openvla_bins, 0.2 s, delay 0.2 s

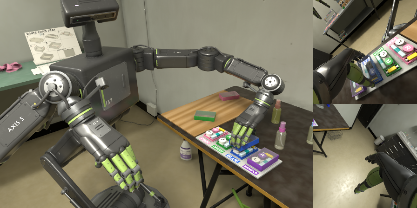R -88 152 552, 8 89 44, 84 17 -51, 96, tips 15 -12 123, 21 106 124, 4 106 125, -13 107 122, -28 104 102. L 330 128 927, 7 89 44, 87 -27 41, 91, tips 15 6 124, 21 -101 126, 4 -99 125, -13 -99 122, -27 -93 108. Base. Camera 620, -8 -89 -44

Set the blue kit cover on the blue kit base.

128 128 128 128 128 128 255 128 128 128 128 128 128 128 128 128 128 128 128 128 128 128 128 129 128 128 128 128 205 128 128 128 128 128 128 128 128 128 128 128 128 128 128 128 128 128 128
